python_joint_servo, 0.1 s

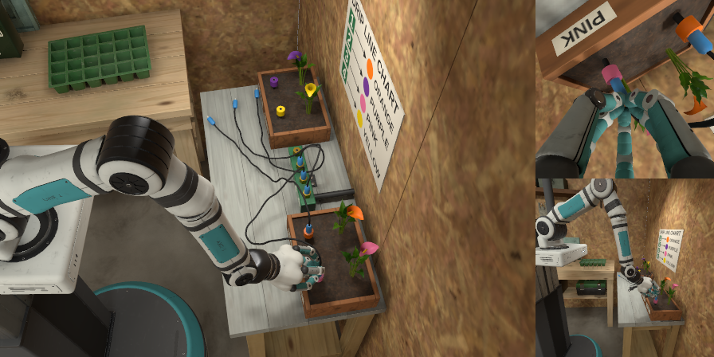R joints 6 53 115 -31 -37 9, 667 20 147, 70 24 -67, 63 21 74, 8, tips 0 -11 146, 9 -2 145, 8 10 146, -8 10 147, -9 -2 146. Torso joints 871. Base. Camera 573 -483 1342, -1 54 -84, 100 0 -2
arm.servo_j([0.096, 0.917, 2.003, -0.543, -0.644, 0.158])
arm.gripper.move(0.008)
arm.move_thumb(0.000, -0.011, 0.146)
arm.move_index(0.009, -0.002, 0.145)
arm.move_middle(0.008, 0.010, 0.146)
arm.move_ring(-0.008, 0.010, 0.147)
arm.move_little(-0.009, -0.002, 0.146)
torso.move(0.871)
base.move(0.000, 0.000, 0.000)

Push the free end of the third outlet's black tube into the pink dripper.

arm.servo_j([0.094, 0.935, 1.993, -0.536, -0.647, 0.152])
arm.gripper.move(0.000)
arm.move_thumb(0.000, -0.010, 0.147)
arm.move_index(0.010, -0.003, 0.147)
arm.move_middle(0.005, 0.008, 0.146)
arm.move_ring(-0.006, 0.009, 0.147)
arm.move_little(-0.010, -0.004, 0.147)
